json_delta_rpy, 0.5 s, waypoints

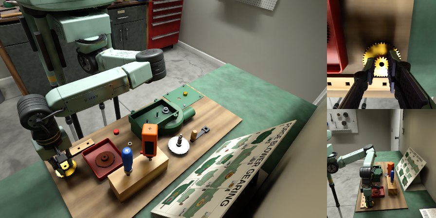R 557 -309 42, 0 0 -100, 0 -100 0, 21. Camera 994 -318 623, -51 54 -68, 67 74 8

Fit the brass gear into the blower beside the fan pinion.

{"arm": {"position": {"x": 1.1, "y": 4.1, "z": 21.0}, "rotation": {"roll": -0.5, "pitch": -0.2, "yaw": 0.0}, "grip": 0.00}}
